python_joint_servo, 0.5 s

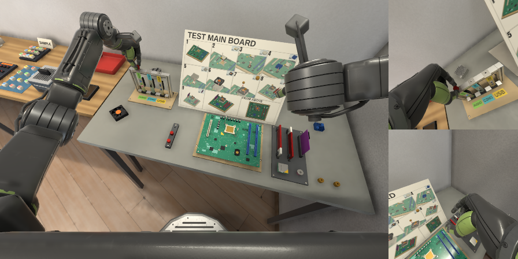R joints 123 48 -117 141 -118 106 -6, 420 -246 273, 56 9 -82, 23 -97 5, 19, tips 15 23 125, 15 70 125, 6 44 74, -10 40 66, -21 39 60. L joints 64 21 -33 55 41 -71 -1, 698 233 154, 0 1 -100, -97 24 0, 1, tips 16 -36 124, 16 -59 125, 7 -45 69, -10 -42 62, -21 -41 56. Torso joints 450. Base. Head 0 56. Camera 95 0 587, 56 0 -83, 0 -100 0
right.servo_j([2.139, 0.844, -2.034, 2.470, -2.052, 1.846, -0.103])
right.gripper.move(0.019)
right.move_thumb(0.015, 0.023, 0.125)
right.move_index(0.015, 0.070, 0.125)
right.move_middle(0.006, 0.044, 0.074)
right.move_ring(-0.010, 0.040, 0.066)
right.move_little(-0.021, 0.039, 0.060)
left.servo_j([1.120, 0.366, -0.579, 0.961, 0.719, -1.241, -0.014])
left.gripper.move(0.001)
left.move_thumb(0.016, -0.036, 0.124)
left.move_index(0.016, -0.059, 0.125)
left.move_middle(0.007, -0.045, 0.069)
left.move_ring(-0.010, -0.042, 0.062)
left.move_little(-0.021, -0.041, 0.056)
torso.move(0.450)
base.move(0.000, 0.000, 0.000)
head.move(0.000, 0.979)

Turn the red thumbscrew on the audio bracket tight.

right.servo_j([2.138, 0.843, -2.034, 2.468, -2.052, 1.846, -0.104])
right.move_index(0.014, 0.070, 0.125)
right.move_middle(0.006, 0.044, 0.073)
right.move_little(-0.021, 0.039, 0.059)
left.servo_j([1.121, 0.365, -0.579, 0.958, 0.718, -1.240, -0.015])
left.gripper.move(0.000)
left.move_thumb(0.013, -0.051, 0.120)
left.move_index(0.021, -0.044, 0.121)
left.move_middle(0.007, -0.045, 0.068)
